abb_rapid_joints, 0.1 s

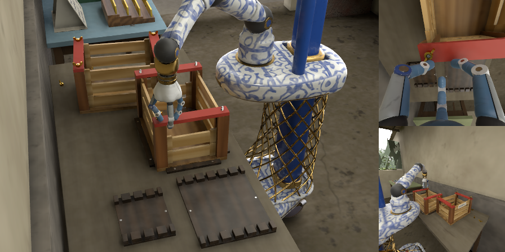R joints -27 51 26 61 -21 73 -95, 515 379 1009, 0 -1 -100, -83 56 0, 39, tips 0 -25 145, 25 14 147, -25 14 147. Torso joints 579. Base. Camera 806 1664 1953, -22 -77 -59, -96 27 0
MoveAbsJ [-26.9,50.9,26.3,61.1,-21.3,72.6,-95.1], vmax, fine, tool0;
g_MoveTo 39.2;
Set_thumb [0.0,-25.5,145.5];
Set_index [25.0,14.3,146.8];
Set_middle [-24.7,14.2,146.8];
Set_torso [579.0];
Set_base [0.0,0.0,0.0];

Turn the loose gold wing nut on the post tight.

MoveAbsJ [-24.8,51.4,26.8,60.4,-21.9,72.9,-99.9], vmax, fine, tool0;
g_MoveTo 41.3;
Set_thumb [0.0,-27.9,146.5];
Set_index [25.0,14.1,146.8];
Set_middle [-25.0,14.4,146.9];
